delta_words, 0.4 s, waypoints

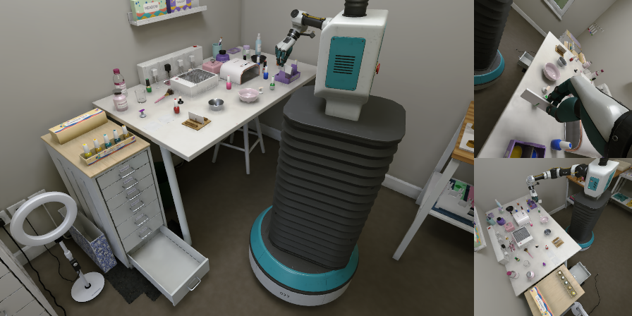R 258 574 1578, -13 99 -1, -71 -10 -69, 0, tips 15 40 124, 24 54 126, 6 54 125, -10 43 56, -22 42 51. Base. Camera 1456, 1 62 78, 100 -1 0

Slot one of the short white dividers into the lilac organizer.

R right 1 away 1 tipaway 0 open 1t501509497i499496499m500494497r500499500l500500500 B490440514
